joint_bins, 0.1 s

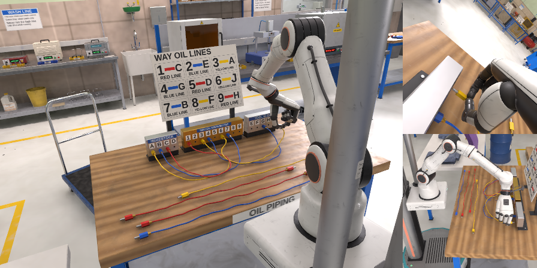R joints 22 35 89 -63 66 80, 612 -357 46, -6 0 -100, -8 -100 0, 0, tips 25 56 155, 27 75 157, 9 64 90, -14 61 80, -31 60 72. Torso joints 530. Base. Camera -306 532 590, 82 -41 -41, -47 -88 -6

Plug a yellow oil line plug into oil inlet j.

128 130 124 128 130 126 0 128 128 128 128 128 128 128 128 128 128 128 128 128 128 128 128 128 128 128
